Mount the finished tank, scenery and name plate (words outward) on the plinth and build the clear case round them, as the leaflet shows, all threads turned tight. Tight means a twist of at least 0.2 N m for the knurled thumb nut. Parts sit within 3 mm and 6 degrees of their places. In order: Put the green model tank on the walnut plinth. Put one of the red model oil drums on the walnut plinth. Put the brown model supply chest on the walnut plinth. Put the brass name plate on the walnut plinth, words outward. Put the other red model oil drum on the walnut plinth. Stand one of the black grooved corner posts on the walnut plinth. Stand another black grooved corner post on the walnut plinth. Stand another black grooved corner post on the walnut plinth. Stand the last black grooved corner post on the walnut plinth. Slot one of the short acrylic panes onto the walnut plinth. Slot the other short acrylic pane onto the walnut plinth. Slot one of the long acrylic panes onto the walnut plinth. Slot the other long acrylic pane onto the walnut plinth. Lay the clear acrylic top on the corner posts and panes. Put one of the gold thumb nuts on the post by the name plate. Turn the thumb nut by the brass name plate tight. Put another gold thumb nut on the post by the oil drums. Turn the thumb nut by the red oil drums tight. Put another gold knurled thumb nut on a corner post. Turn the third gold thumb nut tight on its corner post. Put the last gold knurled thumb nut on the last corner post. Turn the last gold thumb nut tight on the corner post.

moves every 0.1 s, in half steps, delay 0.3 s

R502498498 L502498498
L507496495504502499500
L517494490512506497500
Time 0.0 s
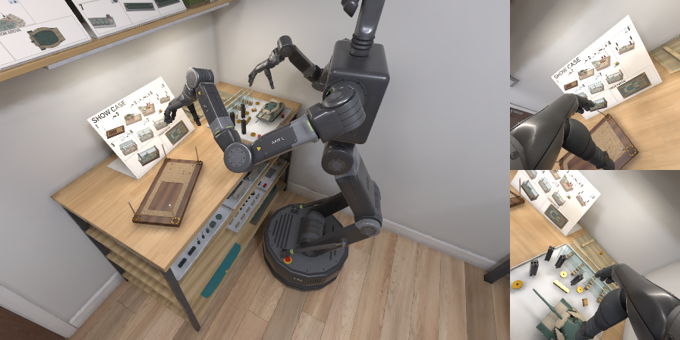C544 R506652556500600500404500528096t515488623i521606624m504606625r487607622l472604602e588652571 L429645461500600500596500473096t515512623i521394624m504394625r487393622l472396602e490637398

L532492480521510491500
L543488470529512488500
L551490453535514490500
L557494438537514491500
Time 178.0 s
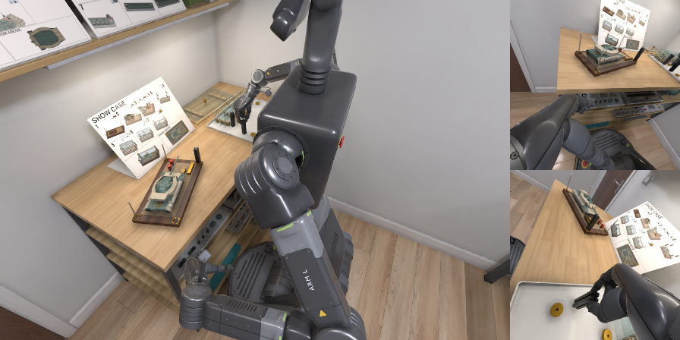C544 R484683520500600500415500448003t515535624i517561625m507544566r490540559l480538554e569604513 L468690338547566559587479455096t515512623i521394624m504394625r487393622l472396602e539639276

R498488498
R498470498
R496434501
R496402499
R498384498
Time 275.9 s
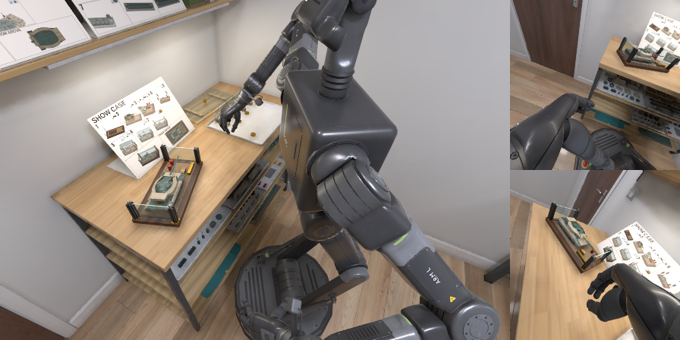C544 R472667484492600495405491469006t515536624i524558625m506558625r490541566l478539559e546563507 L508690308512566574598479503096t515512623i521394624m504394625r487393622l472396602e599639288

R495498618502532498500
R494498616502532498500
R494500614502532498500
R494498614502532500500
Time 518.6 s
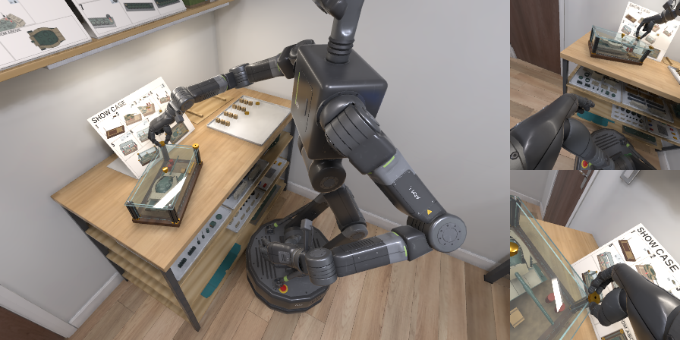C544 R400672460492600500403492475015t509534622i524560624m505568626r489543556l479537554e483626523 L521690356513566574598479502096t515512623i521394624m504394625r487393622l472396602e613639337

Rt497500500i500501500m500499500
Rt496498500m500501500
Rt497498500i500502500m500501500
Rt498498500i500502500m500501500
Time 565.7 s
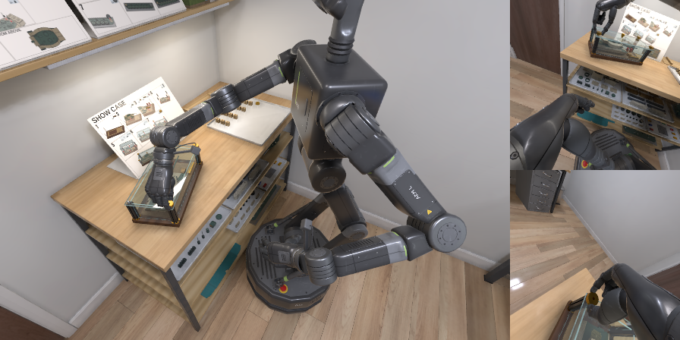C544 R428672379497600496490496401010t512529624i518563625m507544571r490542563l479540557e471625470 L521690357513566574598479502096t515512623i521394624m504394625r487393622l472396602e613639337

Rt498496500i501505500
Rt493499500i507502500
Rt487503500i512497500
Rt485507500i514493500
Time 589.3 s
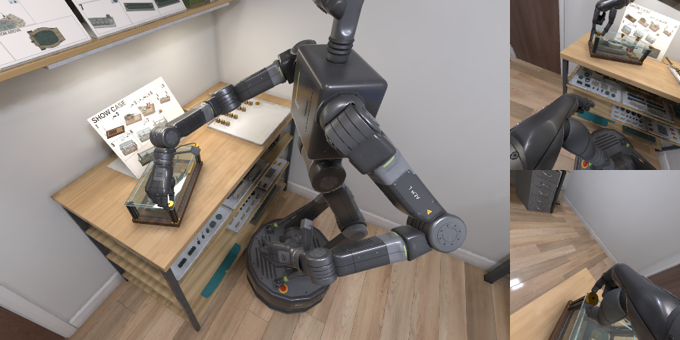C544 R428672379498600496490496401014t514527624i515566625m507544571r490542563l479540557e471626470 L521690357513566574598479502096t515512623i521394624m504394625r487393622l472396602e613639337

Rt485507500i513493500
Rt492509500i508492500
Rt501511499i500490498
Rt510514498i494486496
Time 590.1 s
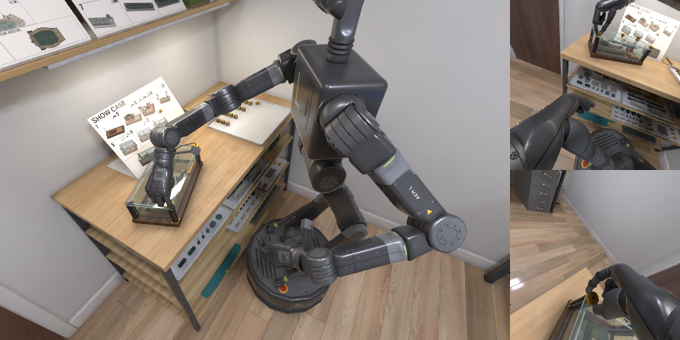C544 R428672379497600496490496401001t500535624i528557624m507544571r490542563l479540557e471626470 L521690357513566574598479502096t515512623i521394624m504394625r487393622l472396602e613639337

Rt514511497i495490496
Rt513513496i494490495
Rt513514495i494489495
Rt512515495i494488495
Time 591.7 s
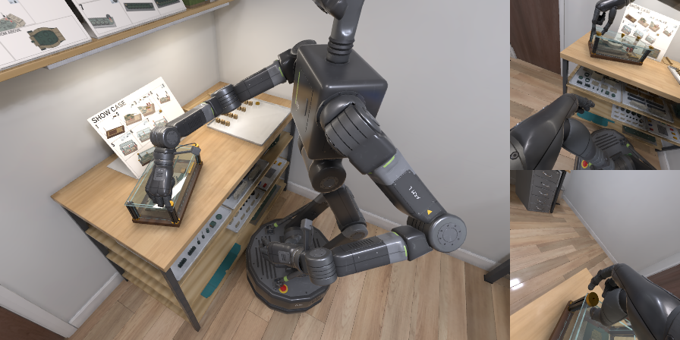C544 R428672379497600496490496401012t501528624i528565625m507544571r490542563l479540557e471626470 L521690357513566574598479502096t515512623i521394624m504394625r487393622l472396602e613639337

Rt513510499i494490497
Rt513509499
Rt513509498i495491496
Rt513510497i494491495
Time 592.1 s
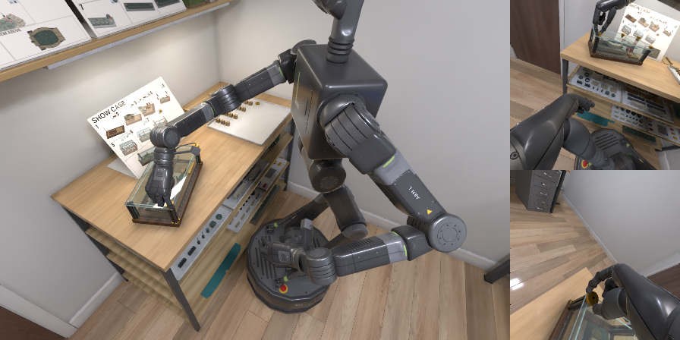C544 R428672379498600496490496401001t500535624i528558625m507544571r490542563l479540557e471626470 L521690357513566574598479502096t515512623i521394624m504394625r487393622l472396602e613639337

Rt514512496
Ri494489495
Rt513514496i495488496
Rt512515495i496487496
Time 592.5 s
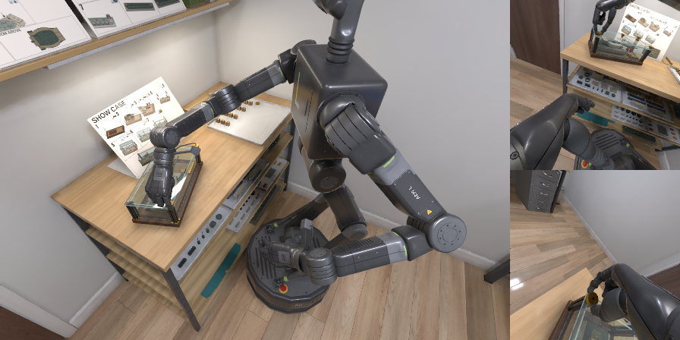C544 R428672379497600496490496401007t505531624i523561625m507544571r490542563l479540557e471626470 L521690357513566574598479502096t515512623i521394624m504394625r487393622l472396602e613639337

Rt510516495i498487496
Rt503500500i497502500
Rt501497500i498504500
Rt500496500i499505500
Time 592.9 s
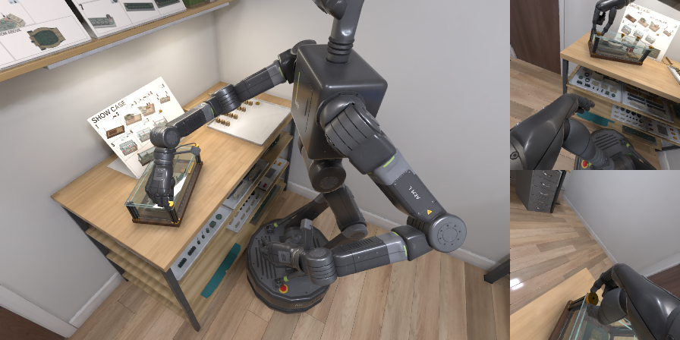C544 R428672379497600496490496401010t513529624i517564626m507544571r490542563l479540557e471626470 L521690357513566574598479502096t515512623i521394624m504394625r487393622l472396602e613639337

Rt497497499i503504499
Rt491500500i509500500
Rt486505500i514496500
Rt486508500i513493500
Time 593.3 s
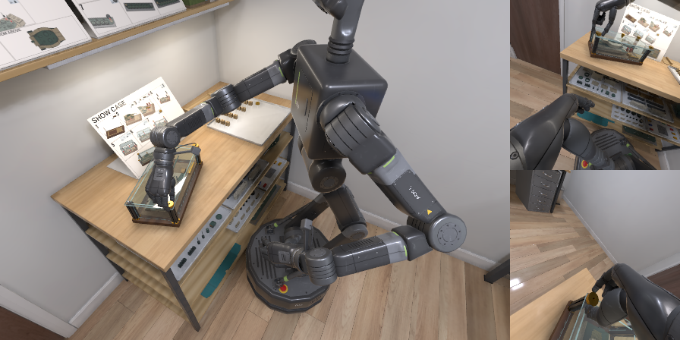C544 R429672379498600496490496401016t514525624i516569625m507544571r490542563l479540557e471626470 L521690357513566574598479502096t515512623i521394624m504394625r487393622l472396602e613639337

Rt493509499i507492499
Rt503511499i498489498
Rt510514498i493486496
Rt512514498i492486496
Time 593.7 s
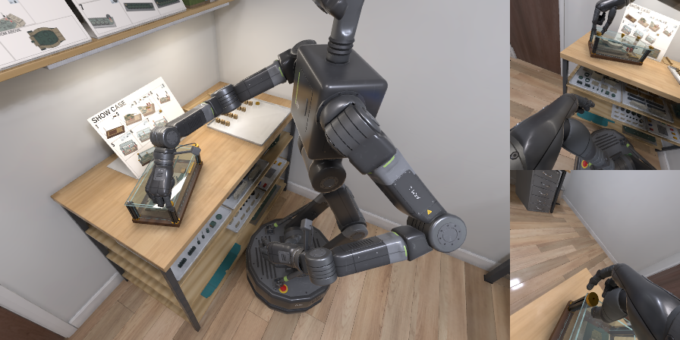C544 R428672379498600496490496401009t499530624i530564625m507544571r490542563l479540557e471626470 L521690357513566574598479502096t515512623i521394624m504394625r487393622l472396602e613639337

Rt513509499i495491497
Ri495491497
Rt514509498i495491496
Rt514511497i494491496
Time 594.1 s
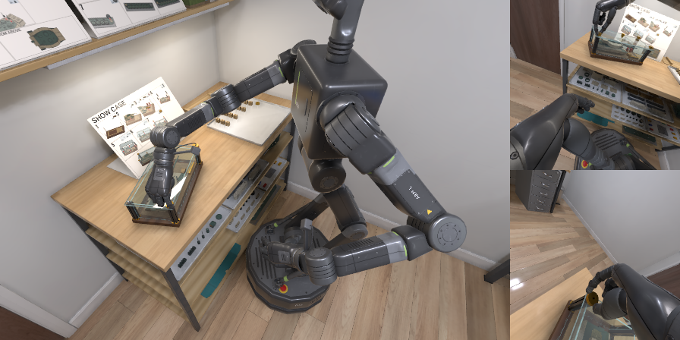C544 R428672379498600496490496401001t500535624i527557625m507544571r490542563l479540557e471626470 L521690357513566574598479502096t515512623i521394624m504394625r487393622l472396602e613639337

Rt514513496i494490495
Rt513514495i494489495
Rt513515495i495488495
hold
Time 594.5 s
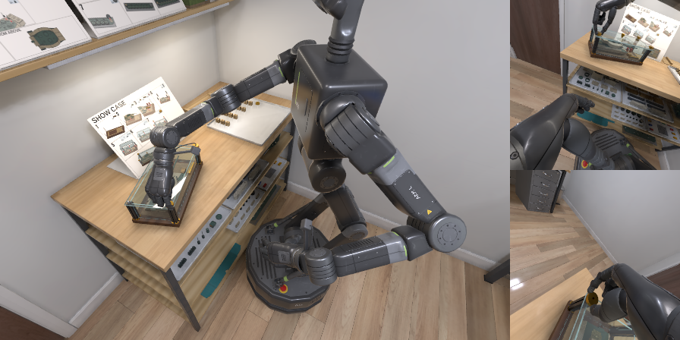C544 R428672379497600496490496401007t506530624i523561625m507544571r490542563l479540557e471626470 L521690357513566574598479502096t515512623i521394624m504394625r487393622l472396602e613639337

hold
Rt502498499i498503500
Rt501495499i499506500
Rt499496500i501505500
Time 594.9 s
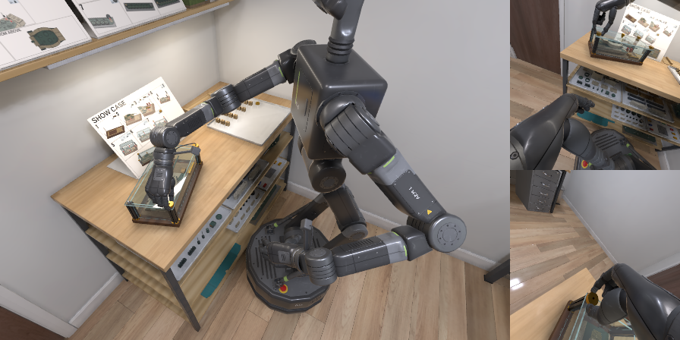C544 R428672379497600496490496401010t514529624i516564625m507544571r490542563l479540557e471626470 L521690357513566574598479502096t515512623i521394624m504394625r487393622l472396602e613639337

Rt493498500i506502500
Rt487503500i512497500
R498500502t485507500i514493500
Rt490509500i510492500
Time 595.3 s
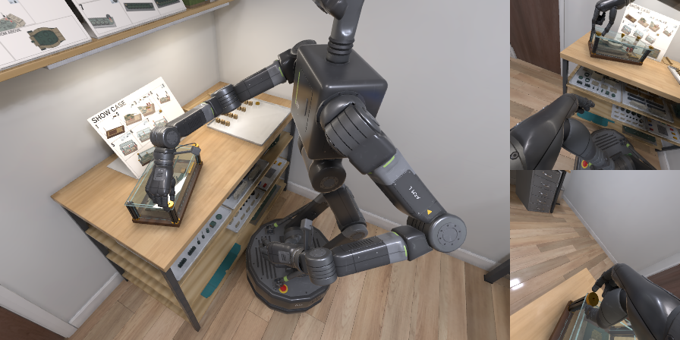C544 R429672379498600496490496401017t514525624i516569625m507544571r490542563l479540557e471626470 L521690357513566574598479502096t515512623i521394624m504394625r487393622l472396602e613639337

Rt499510500i501491499
Rt508513499i494487497
Rt512515498i492485495
Rt513510499i494491497
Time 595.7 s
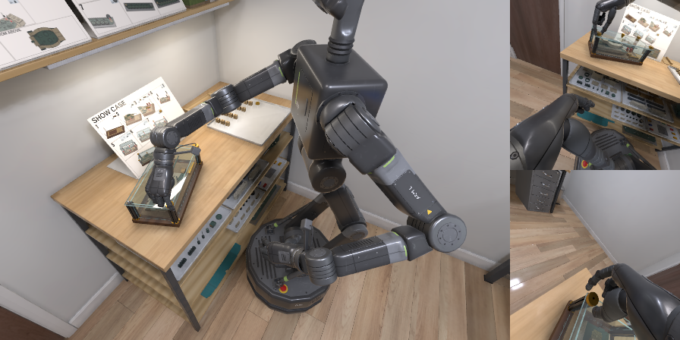C544 R428672379497600496490496401006t498531624i531562625m507544571r490542563l479540557e471626470 L521690357513566574598479502096t515512623i521394624m504394625r487393622l472396602e613639337

Rt513509499
Rt513509498i494491496
Rt514511497i495491496
Rt514512496i495490495
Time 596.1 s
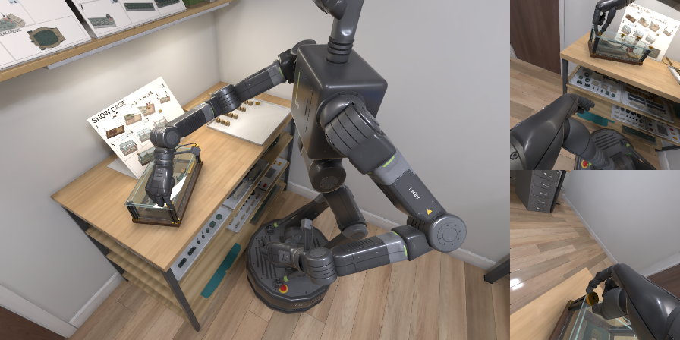C544 R428672379497600496490496401003t502533625i527558625m507544571r490542563l479540557e471626470 L521690357513566574598479502096t515512623i521394624m504394625r487393622l472396602e613639337

Ri495489495
Rt513515495i495488495
Ri495487495
Rt511516495
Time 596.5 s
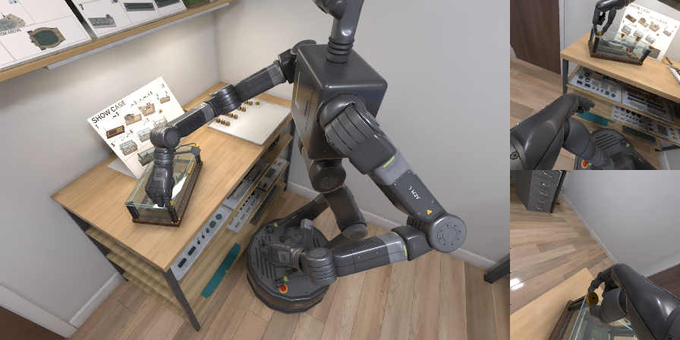C544 R428672379497600496490496401007t506530624i523561625m507544571r490542563l479540557e471626470 L521690357513566574598479502096t515512623i521394624m504394625r487393622l472396602e613639337

Rt504499500i497502500
Rt502496499i499505500
Ri500505500
Rt496498500i504503500
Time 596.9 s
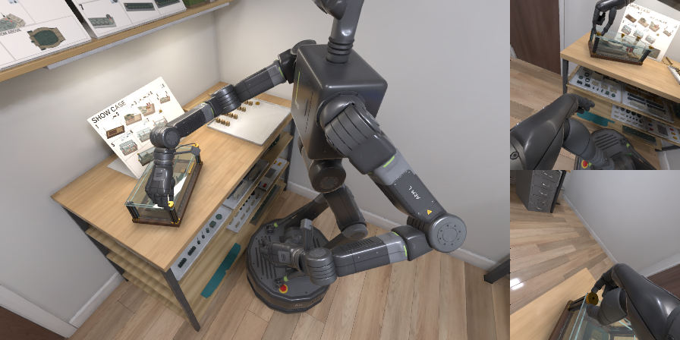C544 R428672379497600496490496401010t513529624i515564625m507544571r490542563l479540557e471626470 L521690357513566574598479502096t515512623i521394624m504394625r487393622l472396602e613639337

Rt490501500i511499500
Rt485505500i514495500
Rt487508500i512493500
Rt495509500i505492499
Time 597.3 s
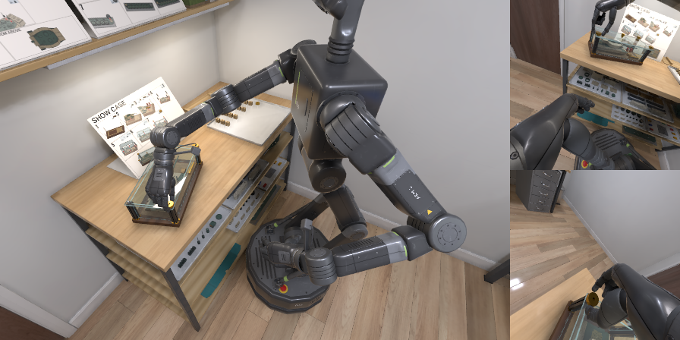C544 R429672379498600496490496401017t512525624i517569625m507544571r490542563l479540557e471626470 L521690357513566574598479502096t515512623i521394624m504394625r487393622l472396602e613639337

Rt505512500i497489498
Rt512515498i493485496
Rt514510499i493489497
hold
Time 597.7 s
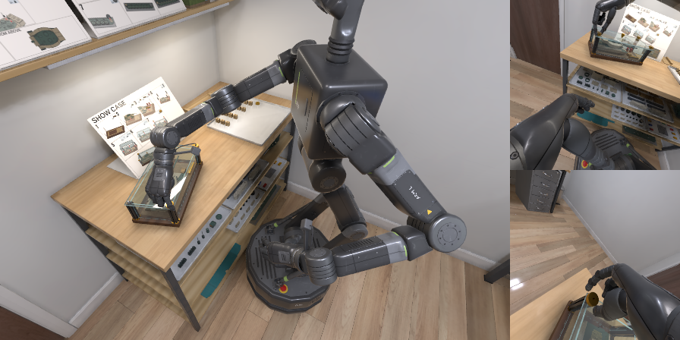C544 R428672379497600496490496401004t498533624i531561625m507544571r490542563l479540557e471626470 L521690357513566574598479502096t515512623i521394624m504394625r487393622l472396602e613639337

Rt513509498i494491496
Rt513511497
Rt513512496i494490495
Rt513513496i494490495
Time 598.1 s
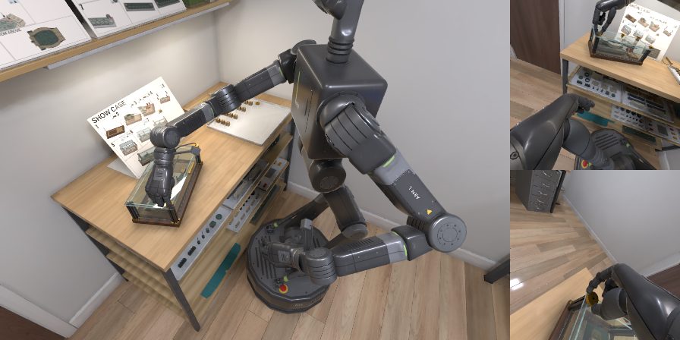C544 R428672379497600496490496401003t502533625i527558625m507544571r490542563l479540557e471626470 L521690357513566574598479502096t515512623i521394624m504394625r487393622l472396602e613639337

Rt513514495i494489495
Rt512515495i496488495
Rt511516495i497487496
Rt504500500i497502500
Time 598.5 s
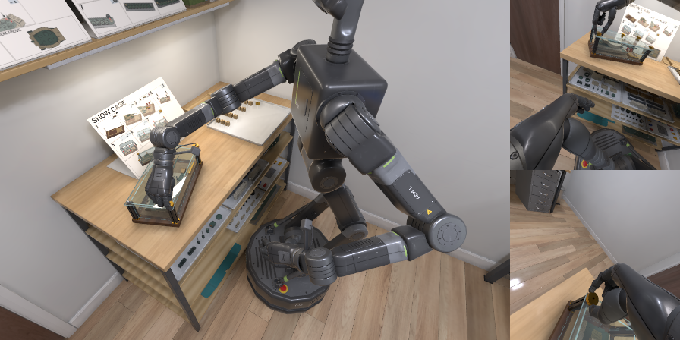C544 R428672379498600496490496401008t507530624i521562625m507544571r490542563l479540557e471626470 L521690357513566574598479502096t515512623i521394624m504394625r487393622l472396602e613639337

Rt502497500i498504500
Rt501495500i500505500
Rt499497500i503504500
Rt492500500i508501500
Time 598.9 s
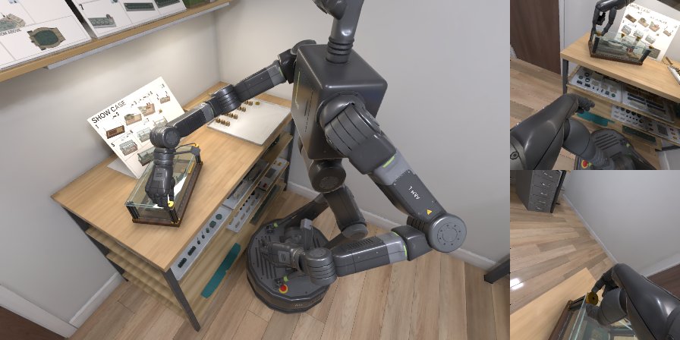C544 R428672379498600496490496401012t513528624i515565625m507544571r490542563l479540557e471626470 L521690357513566574598479502096t515512623i521394624m504394625r487393622l472396602e613639337

Rt487504500i513496500
Rt485508500i513493500
Rt492508500i508492500
Rt501511499i500490498
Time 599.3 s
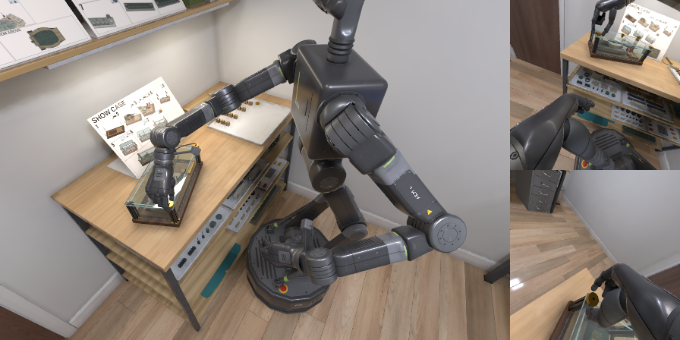C544 R429672379498600496490496401015t507526624i523568625m507544571r490542563l479540557e471626470 L521690357513566574598479502096t515512623i521394624m504394625r487393622l472396602e613639337

Rt510514498i494486496
Rt512515497i492485495
Rt513509499i494491497
hold
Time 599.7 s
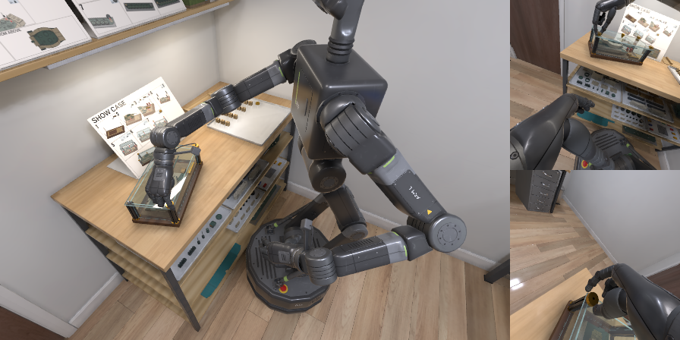C544 R428672379497600496490496401002t500534624i530558624m507544571r490542563l479540557e471626470 L521690357513566574598479502096t515512623i521394624m504394625r487393622l472396602e613639337

Rt513510498i494491496
Rt513511497i494491496
Rt514513496i494490496
Rt514514495i495489495
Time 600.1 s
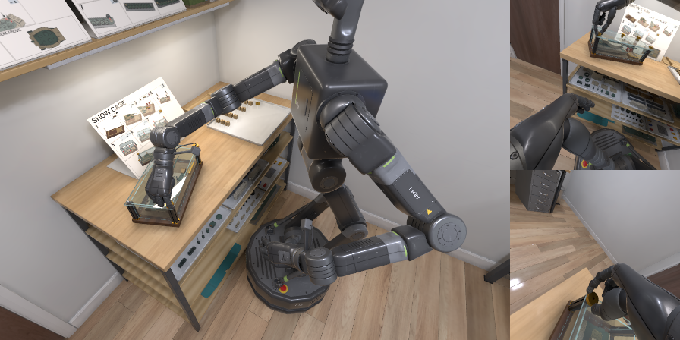C544 R428672379497600496490496401004t502533625i527558625m507544571r490542563l479540557e471626470 L521690357513566574598479502096t515512623i521394624m504394625r487393622l472396602e613639337

Ri496488495
Rt511516495i496487495
Rt510516495
Rt504499500i497503500
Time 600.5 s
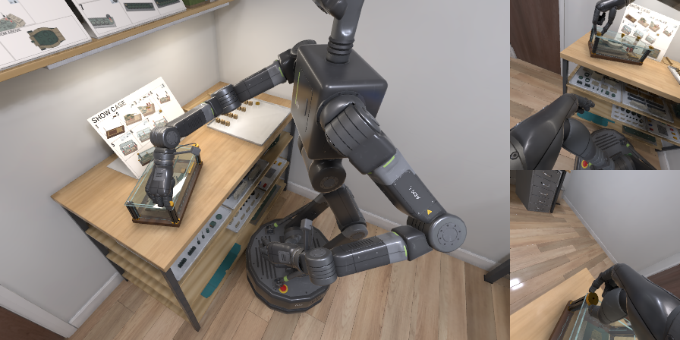C544 R428672379497600496490496401009t508529624i520562625m507544571r490542563l479540557e471626470 L521690357513566574598479502096t515512623i521394624m504394625r487393622l472396602e613639337

Rt503496499i499506500
Rt501496500i500506500
Rt495498500i505503500
Rt488502500i511498500
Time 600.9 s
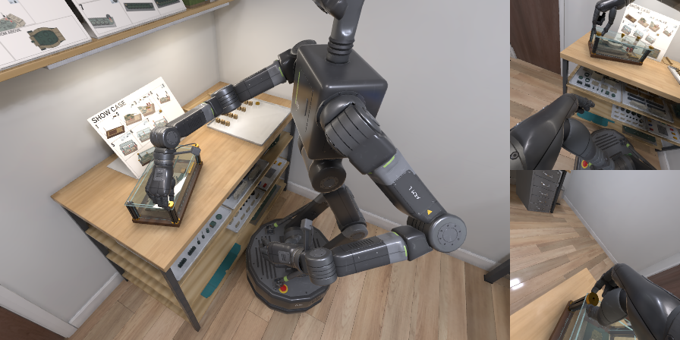C544 R428672379498600496490496401013t513527624i515566625m507544571r490542563l479540557e471626470 L521690357513566574598479502096t515512623i521394624m504394625r487393622l472396602e613639337

Rt485507500i514494500
Rt489509500i511492500
Rt498510499i504491499
Rt507512499i496488498
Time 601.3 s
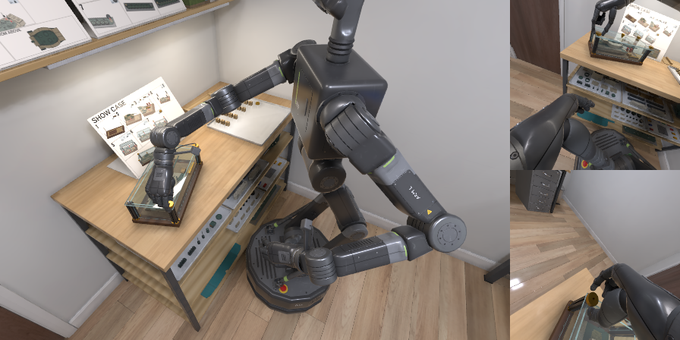C544 R428672379497600496490496401015t506526624i523568625m507544571r490542563l479540557e471626470 L521690357513566574598479502096t515512623i521394624m504394625r487393622l472396602e613639337

Rt512514498i493485496
Rt513509500i494490497
Rt513509499
Ri494491496
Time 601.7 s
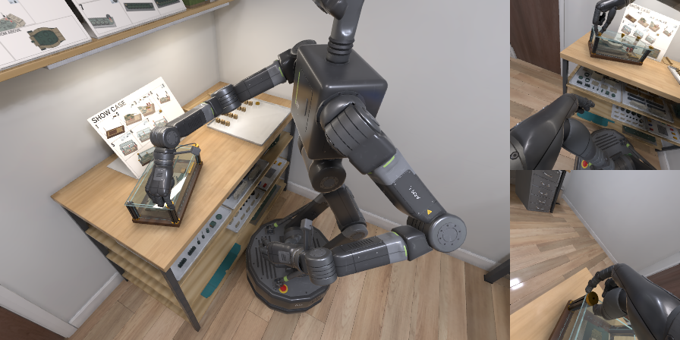C544 R428672379497600496490496401001t500535624i529557625m507544571r490542563l479540557e471626470 L521690357513566574598479502096t515512623i521394624m504394625r487393622l472396602e613639337

Rt513511497i494491495
Rt514512496i494491495
Rt514513495i493490495
Rt514514495
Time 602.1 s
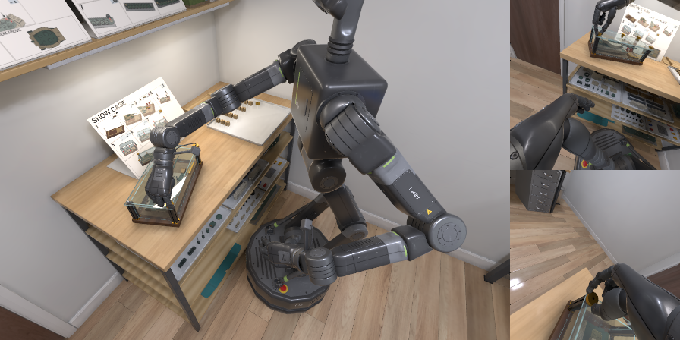C544 R428672379497600496490496401004t502533625i526558625m507544571r490542563l479540557e471626470 L521690357513566574598479502096t515512623i521394624m504394625r487393622l472396602e613639337

Rt513515495i495488495
Rt513516496i497488496
Rt507499500i496503500
Rt506497500i498506500
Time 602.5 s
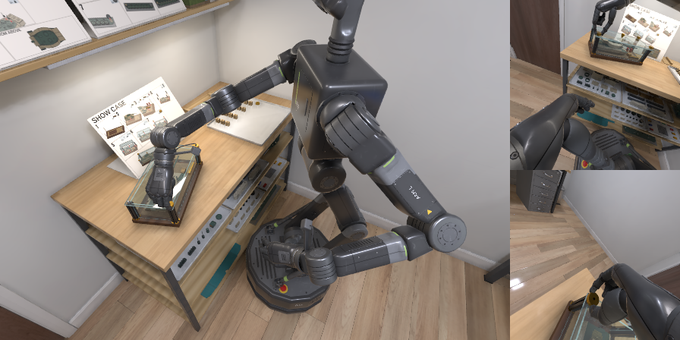C544 R429672379498600496490496401009t507529624i519562625m507544571r490542563l479540557e471626470 L521690357513566574598479502096t515512623i521394624m504394625r487393622l472396602e613639337

Rt504496500i499506500
Rt498497500i503504500
Rt491500500i509500500
Rt486505500i514495500
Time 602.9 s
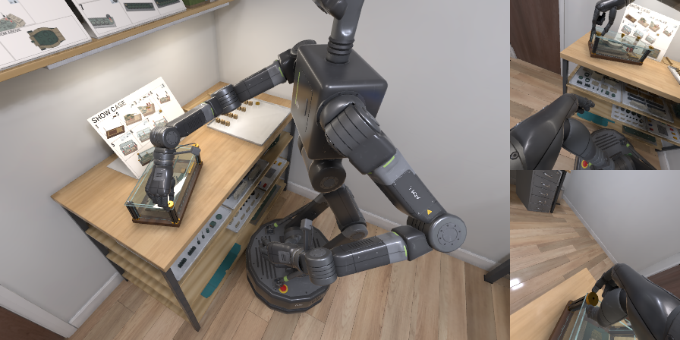C544 R428672379498600496490496401014t513526624i515567625m507544571r490542563l479540557e471626470 L521690357513566574598479502096t515512623i521394624m504394625r487393622l472396602e613639337

Rt486508500i513492500
Rt494509500i507492500
Rt503511499i498489498
Rt511514498i493486496
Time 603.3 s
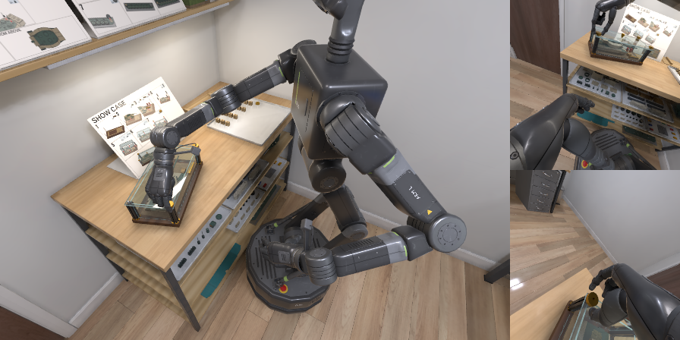C544 R428672379497600496490496401011t500528624i529565625m507544571r490542563l479540557e471626470 L521690357513566574598479502096t515512623i521394624m504394625r487393622l472396602e613639337

Rt512514498i493486496
Rt513509499i495491497
Rt513509499i494491497
Rt514510498i494491496
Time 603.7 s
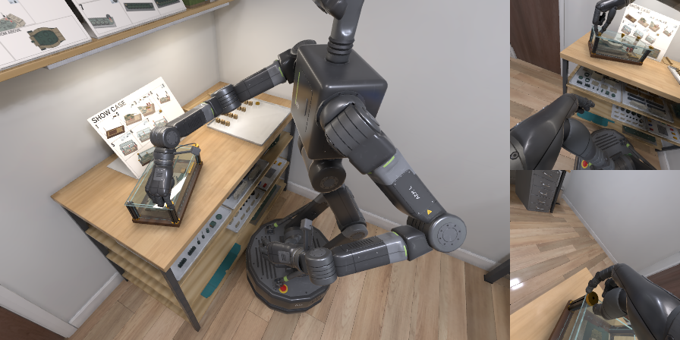C544 R428672379497600496490496401001t500535624i528557625m507544571r490542563l479540557e471626470 L521690357513566574598479502096t515512623i521394624m504394625r487393622l472396602e613639337

Rt514510497i494491495
Rt515511496i494491495
Rt515513495i494490495
Rt515514496i495489496
Ri496488496
